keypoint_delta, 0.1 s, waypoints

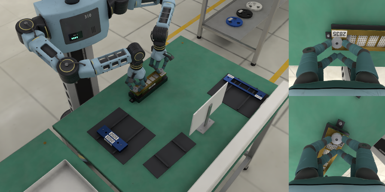R -36 1036 1012, 0 100 1, -96 -1 29, 20, tips 18 -19 131, 19 18 131, -19 6 127, -19 -6 127. L 78 1037 1150, 0 100 0, -67 0 -74, 20, tips 19 18 131, 19 -18 131, -19 -5 127, -19 7 128. Base. Camera 1108, 0 74 67, 100 0 0

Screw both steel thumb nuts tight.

R510500494477500492523500508t500503499i500496498m500499499r500502499 L510500507502500524498500475t500497499i500505499m500500499r500498499 B500500500
